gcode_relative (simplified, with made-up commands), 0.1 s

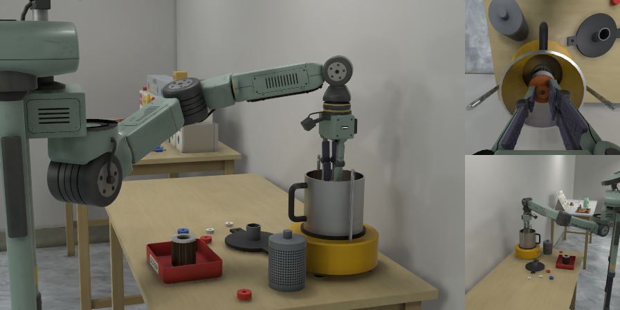R 804 100 218, 0 0 -100, -3 100 0, 22. Base. Camera 153 -1314 557, 27 95 -19, 96 -27 0

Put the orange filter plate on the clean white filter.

G91 G1 X0.0 Y0.0 Z-1.4 A0.0 B0.0 C0.0 S16.1
